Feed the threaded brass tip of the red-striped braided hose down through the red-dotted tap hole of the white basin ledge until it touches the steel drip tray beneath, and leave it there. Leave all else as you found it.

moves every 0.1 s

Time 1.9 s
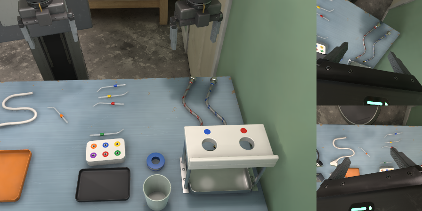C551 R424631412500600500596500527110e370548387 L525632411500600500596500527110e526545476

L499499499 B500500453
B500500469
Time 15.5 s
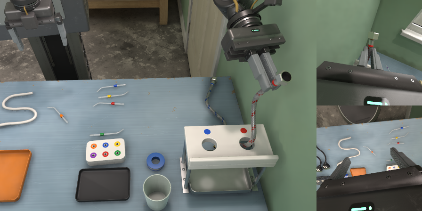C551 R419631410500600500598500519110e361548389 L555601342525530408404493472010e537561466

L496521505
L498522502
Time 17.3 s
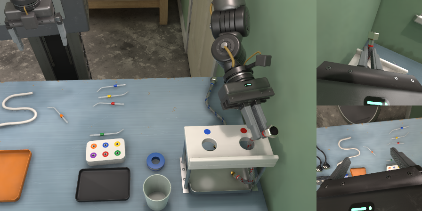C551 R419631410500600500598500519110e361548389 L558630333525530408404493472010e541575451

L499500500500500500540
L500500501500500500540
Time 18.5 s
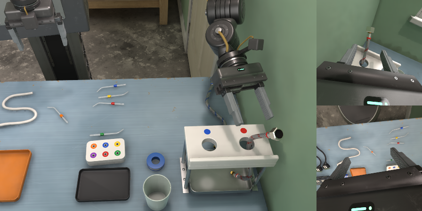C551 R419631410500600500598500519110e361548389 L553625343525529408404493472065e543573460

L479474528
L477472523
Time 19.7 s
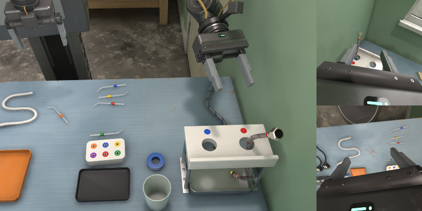C551 R419631410500600500598500519110e361548389 L543612353525530408404493472065e541565474

hold
hold
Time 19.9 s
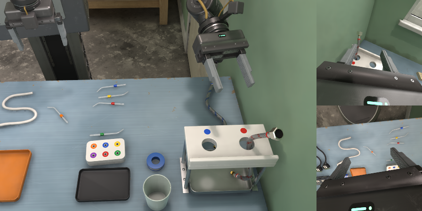C551 R419631410500600500598500519110e361548389 L543612353525530408404493472065e541565474

hold
hold
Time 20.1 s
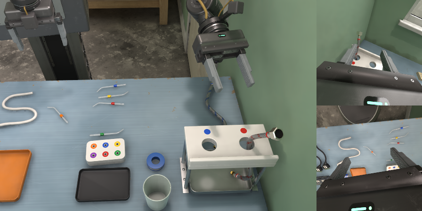C551 R419631410500600500598500519110e361548389 L543612353525530408404493472065e541565474

hold
hold
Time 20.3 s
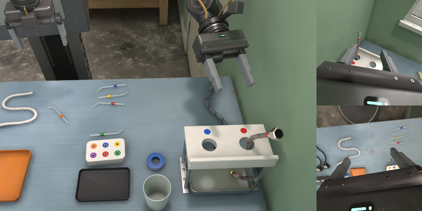C551 R419631410500600500598500519110e361548389 L543612353525530408404493472065e541565474

done
